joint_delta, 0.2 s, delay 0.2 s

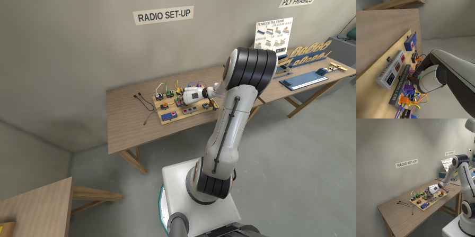R joints 29 27 115 -85 -76 8, 628 -66 62, 71 15 -69, -13 99 8, 0, tips 19 52 176, 23 80 178, 9 63 89, -14 60 80, -31 60 72. Torso joints 508. Base. Camera 12 138 715, 57 -14 -81, -25 -97 0

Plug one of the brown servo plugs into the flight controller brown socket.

R504506503516493495500t506537484i506465483m500500500r500500500l501499500 B500500500
